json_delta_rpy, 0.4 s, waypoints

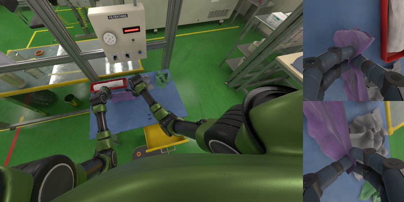R 617 -2 958, 62 1 -78, 77 -17 61, 0, tips 0 -9 144, 12 3 146, -12 2 146. L 618 219 960, 39 0 -92, 89 -24 37, 0, tips 0 6 146, 12 -6 146, -12 -8 148. Base. Camera 97 -14 1709, 45 -11 -88, -23 -97 0

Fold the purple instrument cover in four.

{"right": {"position": {"x": -13.6, "y": -5.5, "z": -23.8}, "rotation": {"roll": -0.3, "pitch": -1.2, "yaw": -0.2}, "thumb": {"thumb_x": 0.0, "thumb_y": 20.0, "thumb_z": -10.1}, "index": {"index_x": 0.0, "index_y": -14.3, "index_z": -7.8}, "middle": {"middle_x": 0.0, "middle_y": -16.3, "middle_z": -8.4}}, "left": {"position": {"x": -14.0, "y": -0.7, "z": -24.1}, "rotation": {"roll": 0.1, "pitch": -2.0, "yaw": 0.1}, "thumb": {"thumb_x": 0.0, "thumb_y": -23.1, "thumb_z": -13.1}, "index": {"index_x": 0.0, "index_y": 15.8, "index_z": -8.1}, "middle": {"middle_x": 0.0, "middle_y": 21.0, "middle_z": -10.3}}, "base": {"forward": -0.1, "left": -0.1, "turn_left": 0.0}}
